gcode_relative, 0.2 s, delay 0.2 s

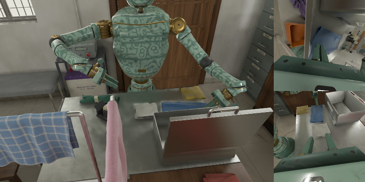R 482 -157 197, 7 82 -57, 99 1 14, 40. L 511 362 20, 7 -74 -67, 0 -67 74, 4. Base. Camera 1332 -43 769, -81 0 -59, 2 100 -3

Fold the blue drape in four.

T2 G91 G1 X0.5 Y-0.1 Z-1.5 A0.0 B0.0 C0.0 S0.7
